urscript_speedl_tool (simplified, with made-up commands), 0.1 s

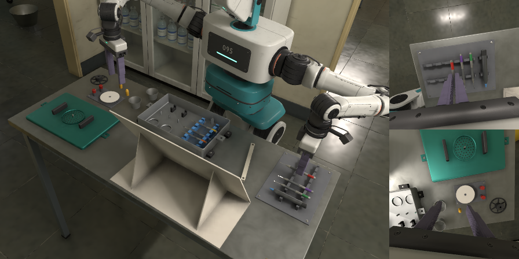R -269 729 1129, 0 100 0, -63 0 77, 70. L 390 802 734, 0 100 0, -55 0 -84, 6. Base. Camera 1714, 3 66 75, 100 -5 0

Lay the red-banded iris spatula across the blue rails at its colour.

right: speedl(in_tool([0.000, 0.000, 0.000, 0.00, 0.00, 0.00]), a=5)
right: rq_move(116)
left: speedl(in_tool([-0.202, -0.028, -0.108, 0.00, 0.00, 0.00]), a=5)
left: rq_move(254)
set_base([0.000, 0.000, 0.00])
